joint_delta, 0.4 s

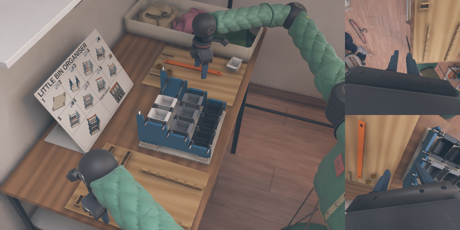R joints 86 88 -70 122 98 -103 20, 551 -531 162, 1 0 -100, -27 96 0, 68. L joints 120 32 -112 89 -66 85 13, 841 133 227, 0 0 -100, -62 -79 -1, 22. Torso joints 490. Camera 679 603 1105, -1 -69 -73, -100 2 0

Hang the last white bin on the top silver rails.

R511622464518496525224500 L500499500498500501499500 T499
